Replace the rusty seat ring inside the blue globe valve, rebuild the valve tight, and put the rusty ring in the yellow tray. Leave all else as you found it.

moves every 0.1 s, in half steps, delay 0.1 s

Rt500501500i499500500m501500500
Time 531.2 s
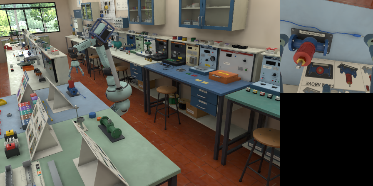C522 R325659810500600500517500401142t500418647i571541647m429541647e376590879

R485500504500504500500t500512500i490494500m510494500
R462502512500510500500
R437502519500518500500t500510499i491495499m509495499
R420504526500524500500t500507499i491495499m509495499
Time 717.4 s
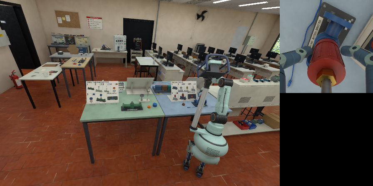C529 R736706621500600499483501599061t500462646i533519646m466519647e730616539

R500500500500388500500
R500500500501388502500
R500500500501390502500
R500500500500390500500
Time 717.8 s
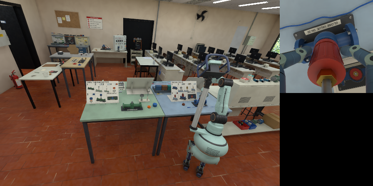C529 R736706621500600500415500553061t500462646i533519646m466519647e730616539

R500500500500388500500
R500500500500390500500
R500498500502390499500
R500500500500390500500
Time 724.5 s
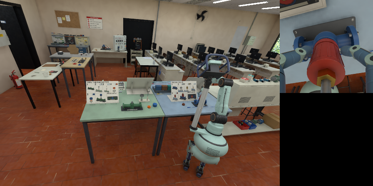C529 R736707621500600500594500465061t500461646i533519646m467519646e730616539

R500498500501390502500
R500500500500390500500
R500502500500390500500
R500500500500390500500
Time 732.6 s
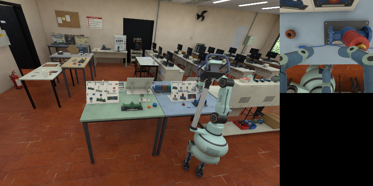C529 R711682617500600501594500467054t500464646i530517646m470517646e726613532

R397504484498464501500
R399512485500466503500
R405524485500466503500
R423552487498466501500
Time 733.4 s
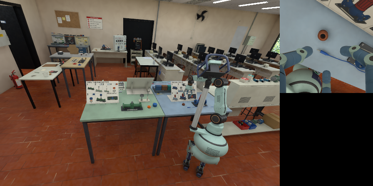C529 R675699611501600500598499519058t500463646i532519646m468519647e716616539

R492602499501468502500
R497582500501472502500
R500560497500478500500
R502532499
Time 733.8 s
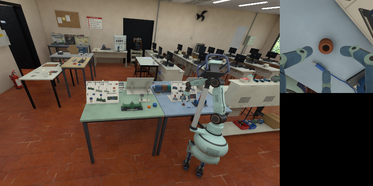C529 R673720611500600500591500542058t500463646i532519646m468518647e713619545

R500510500
R500500500501500502500
hold
hold
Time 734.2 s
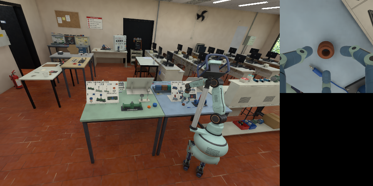C529 R673724611500600500589500547058t500463646i532519646m468518647e712620547

R499522498
R499542498500498500500t500503499i495497499m506497498
R499544498t500502501i498499501m501499500
R500532500t500504500i494497499m506496499
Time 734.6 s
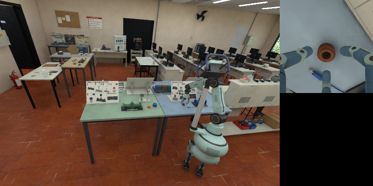C529 R672729611500600500588500547056t500464646i531518646m469518646e711621548

R502516499t500499501i500500501m499500501
Rt500499500i501501500
hold
Rt500506500i495497500m505497500
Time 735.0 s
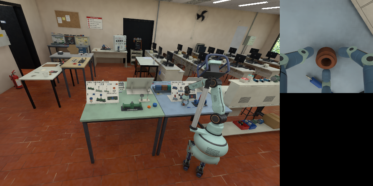C529 R673733611500600500588500547052t500465647i529517647m471517647e710622550

Rt500512500i490494500m511494500
Rt500512500i490494500m511494500
Rt500506500i496497500m501499500
Rt500506497i491495496m510494495
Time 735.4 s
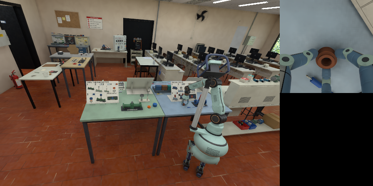C529 R673733611500600500588500547036t500474647i523513647m478513648e710622550

Rt500516492i479488488m523487487
Rt500518491i477486486m525485485
Ri479488488m523487487
Rt500517492
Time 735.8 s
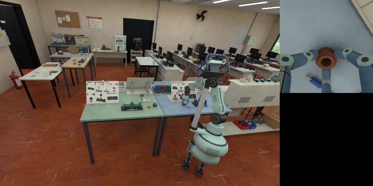C529 R673733611500600500588500547033t500475646i521512646m479512646e710622550

hold
Rm522486487
R500496500
R500480500
R500458500500498500500
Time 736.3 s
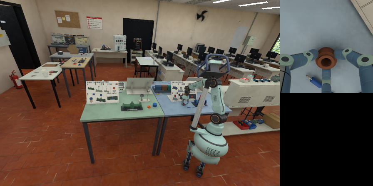C529 R673733611500600500588500547033t500475646i521512646m479512646e710622550

R500432500500488500500
R500408500500476500500t500518491i477488487m523485486
R503396500500470500500t500521490i475486485m526484484
R507392500500470500500t500523488i472484482m529482480
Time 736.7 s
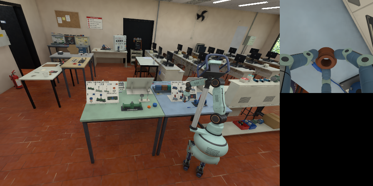C529 R673716611500600500582500558033t500475646i521512646m479512646e713618544

R509390498499468498500t500524488i471483481m531481479
R512392496499468498500
R519394496500468500500i471484481
R528396494500468500500
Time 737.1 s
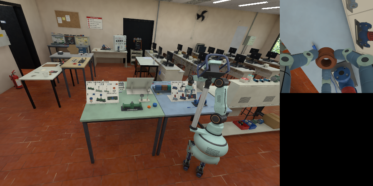C529 R675693610500600500566500575033t500475646i521512645m479512646e717615537

R537400490499468498500
R549408486499468498500
R569428482498468501500
R587450476498468501500
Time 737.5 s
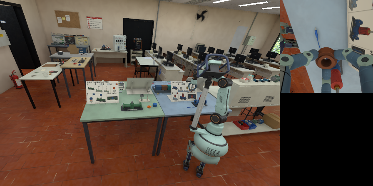C529 R685672607500600501545500589033t500475646i521512645m479512646e722612530

R600474474499468498500
R605492470500470497500
R605500470499470498500
R605500470499468498500
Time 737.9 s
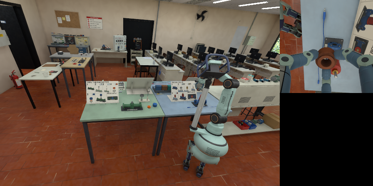C529 R706667601499600500523500597033t500475646i520512645m479512646e728609519

R606500472500468497500
R606500469500468497500
R606500469499468498500
R608500471499468498500
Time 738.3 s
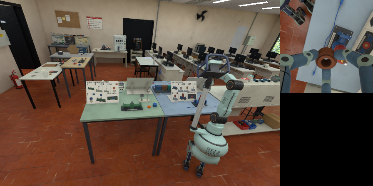C529 R729667594499600500498500600033t500475646i520512645m479512646e729608509

R608502471499470498500
R605502470500470497500
R587500476500474497500
R566500482500482497500
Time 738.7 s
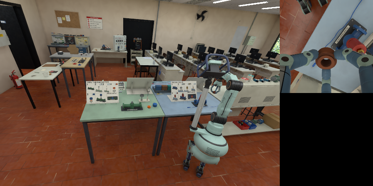C529 R751667588499600500475499597033t500475646i520512645m479512646e726607505

R534502492499490498500
R512502499
hold
hold
